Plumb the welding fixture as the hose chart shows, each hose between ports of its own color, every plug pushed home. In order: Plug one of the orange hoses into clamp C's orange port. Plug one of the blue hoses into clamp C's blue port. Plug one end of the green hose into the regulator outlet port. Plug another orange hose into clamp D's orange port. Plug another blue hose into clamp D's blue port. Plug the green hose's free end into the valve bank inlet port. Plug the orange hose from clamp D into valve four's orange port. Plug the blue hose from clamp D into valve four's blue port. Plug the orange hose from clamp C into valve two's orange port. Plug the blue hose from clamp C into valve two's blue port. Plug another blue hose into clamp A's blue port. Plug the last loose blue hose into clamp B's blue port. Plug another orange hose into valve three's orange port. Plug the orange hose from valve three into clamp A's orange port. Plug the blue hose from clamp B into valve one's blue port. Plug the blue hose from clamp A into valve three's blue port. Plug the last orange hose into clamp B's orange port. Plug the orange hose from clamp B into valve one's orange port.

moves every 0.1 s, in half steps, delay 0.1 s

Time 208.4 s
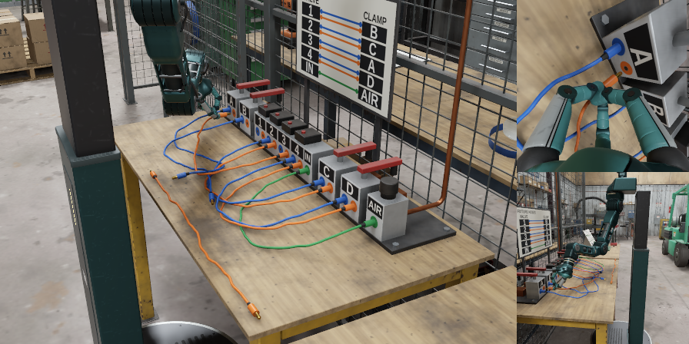C526 R463683736548584527579473445004t500493651i490494633m489506652e446639645

hold
hold
hold
hold
hold
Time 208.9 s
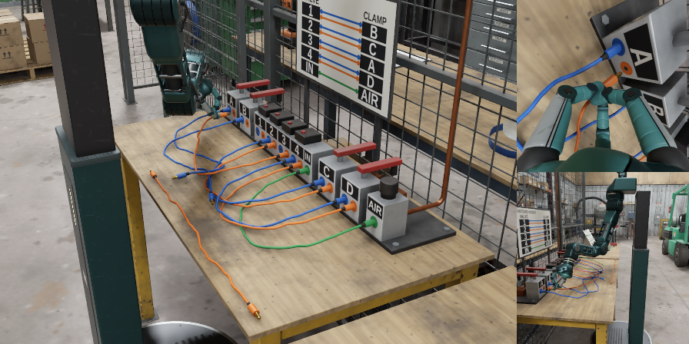C526 R463683736548584528579473446004t500493651i490494633m489506652e446639645

hold
R505500504499504502500
R510498509498506501500
R514498510498504501500
R512500508
R513500506
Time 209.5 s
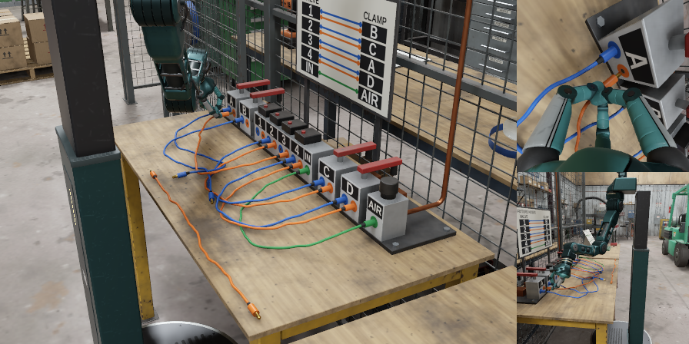C526 R465683737547584525578473444004t500493651i490494633m489506652e447638648

R515498506
R517498507
R518498509
R524498511
R530496513
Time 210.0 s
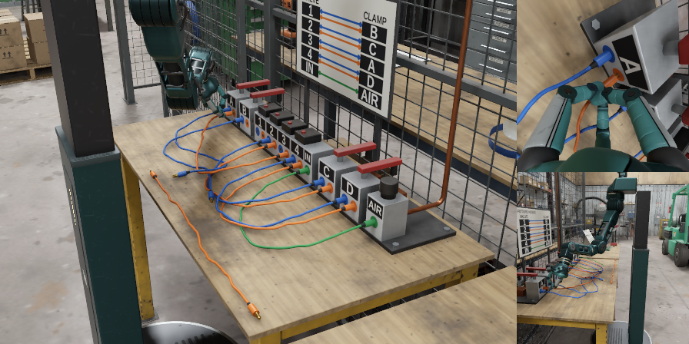C526 R468683739547585525578473444004t500493651i490494633m489506652e448636649

R531494515
R535494516
R531496515
R523496513
R514496508
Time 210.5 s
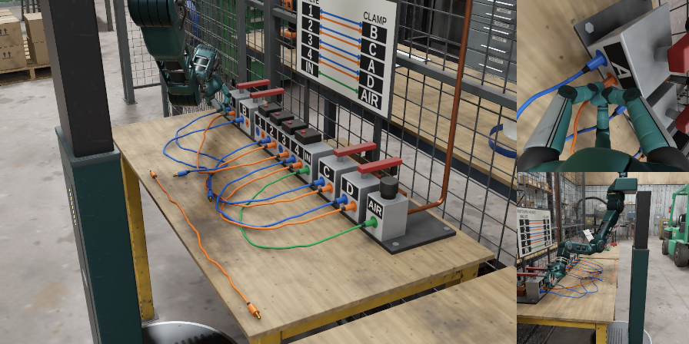C526 R471683740546585524579473444003t500494650i490494633m490506651e450634652

R507498504
R498500499
R491502495
hold
R492502498
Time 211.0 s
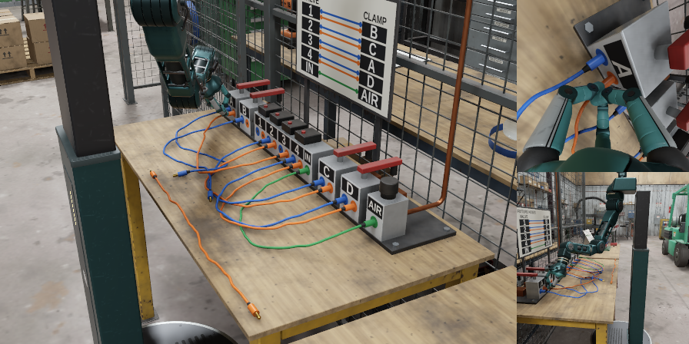C526 R470683740547584525578473444002t500494650i490494633m491505651e449636650

hold
hold
R494500498
Rt500501498m501499498
Rt500482503m493504500
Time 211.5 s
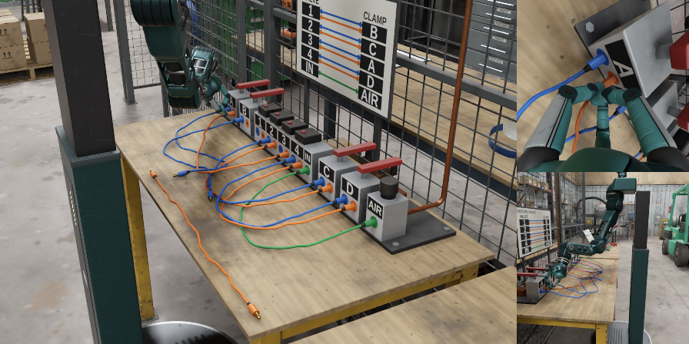C526 R470683740548584525578473444002t500495650i490494632m491505651e449636650

Rt500482501m490506499
Rt500487503m490506500
R502500501t500501501m498501501
R504500499t500507501m504498502
hold
